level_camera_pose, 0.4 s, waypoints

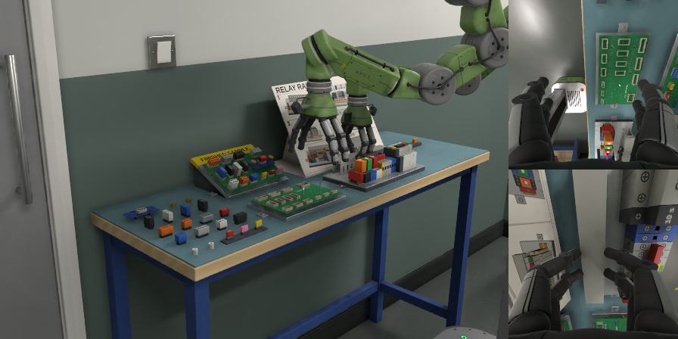R 309 480 1736, 0 100 0, 68 0 -73, 32, tips 18 -24 146, 18 24 146, -18 24 146, -18 -24 146. L 154 382 1396, 0 100 0, -66 0 75, 126, tips 18 74 147, 18 -74 147, -18 -74 147, -18 74 147. Base. Camera 545, 0 29 96, 100 1 0
R577620684500600500568500427032t500500500i500500500m500500500r500500500 L539596599500600500434500575126t500500500i500500500m500500500r500500500 B500500500

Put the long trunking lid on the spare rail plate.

R577622684500600500568500426017t500506498i500491498m500491498r500509498
